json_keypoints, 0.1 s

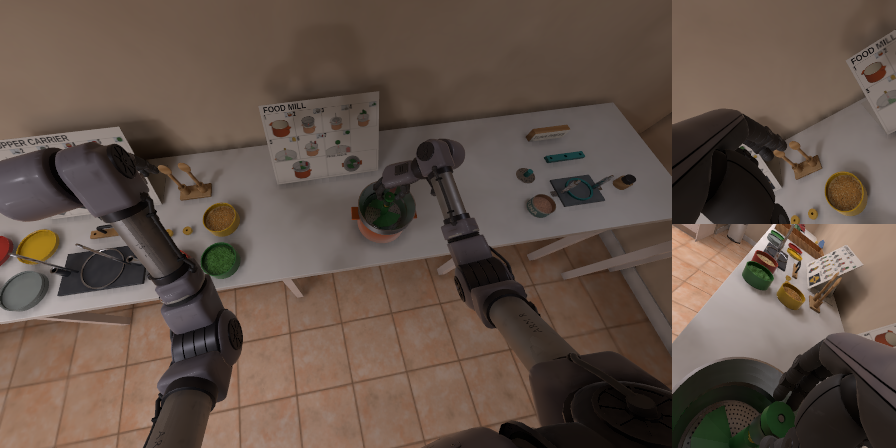R 551 -326 192, -1 1 -100, 43 90 0, 33, tips 15 23 124, 23 71 125, 5 70 125, -11 40 66, -27 38 59. L 602 236 462, 0 0 -100, -100 0 0, 96, tips 15 12 123, 26 -105 124, 5 -106 125, -16 -106 122, -40 -102 103. Base. Camera 215 -21 930, 38 -14 -92, -35 -94 0
{"right": {"points": [552.4, -327.0, 312.4, 539.5, -350.1, 192.4, 562.5, -302.3, 192.5], "thumb": [15.2, 22.5, 123.9], "index": [22.7, 71.1, 125.1], "middle": [5.0, 70.1, 125.0], "ring": [-11.3, 39.9, 66.1], "little": [-27.1, 37.7, 59.5]}, "left": {"points": [601.6, 235.8, 582.3, 543.6, 235.8, 462.3, 659.6, 235.8, 462.3], "thumb": [15.0, 12.0, 123.1], "index": [25.9, -105.4, 124.4], "middle": [5.0, -106.2, 125.3], "ring": [-16.1, -106.4, 121.7], "little": [-39.7, -102.0, 103.2]}, "base": [0.0, 0.0, 0.000]}

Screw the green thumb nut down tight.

{"right": {"points": [551.9, -326.9, 312.4, 538.7, -345.6, 192.4, 562.7, -306.4, 192.4], "thumb": [15.2, 26.0, 123.9], "index": [22.7, 67.6, 125.1], "middle": [5.0, 66.0, 125.0], "ring": [-11.3, 39.9, 66.2], "little": [-27.1, 37.8, 59.2]}, "left": {"points": [601.6, 235.8, 582.5, 543.6, 235.7, 462.5, 659.6, 235.8, 462.5]}}
